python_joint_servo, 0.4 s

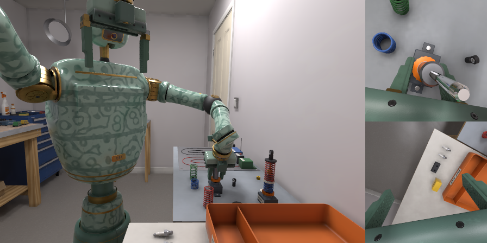R joints 134 32 -102 87 -102 127 -163, 450 -170 1304, 0 0 -100, 11 99 0, 110. L joints 82 34 -100 84 129 -123 54, 433 263 922, -35 31 -88, 65 76 1, 38. Torso joints 387. Base. Camera 856 -404 1242, -67 73 -13, 73 68 3
right.servo_j([2.344, 0.561, -1.779, 1.524, -1.783, 2.211, -2.853])
right.gripper.move(0.110)
left.servo_j([1.426, 0.602, -1.743, 1.464, 2.244, -2.155, 0.941])
left.gripper.move(0.038)
torso.move(0.387)
base.move(0.000, 0.000, 0.000)

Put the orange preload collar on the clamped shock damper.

right.servo_j([2.343, 0.559, -1.780, 1.519, -1.783, 2.211, -2.856])
left.servo_j([1.335, 0.668, -1.683, 1.796, 1.839, -2.228, 0.364])
left.gripper.move(0.029)
